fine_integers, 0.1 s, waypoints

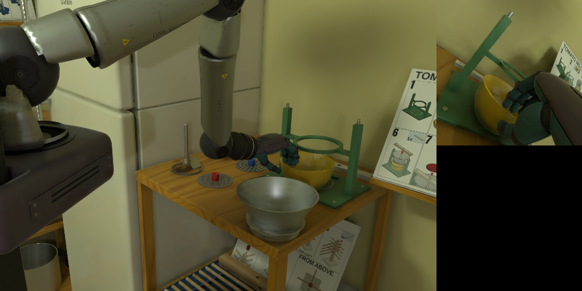R 600 -318 77, 43 -40 -81, 62 -52 59, 20, tips 15 30 124, 21 64 125, 4 65 125, -12 65 122, -28 67 109. Base. Camera -410 -442 483, 90 27 -33, 29 -96 1
60010,-31801,7694,23112,10576,3070,1970,1484,2977,12409,2062,6435,12509,411,6459,12507,-1231,6523,12193,-2776,6746,10925,0,0,0

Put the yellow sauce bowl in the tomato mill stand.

57934,-30467,8305,23115,10702,2724,1972,1472,2991,12408,2059,6426,12509,411,6485,12506,-1227,6519,12201,-2782,6727,10924,-15,0,0
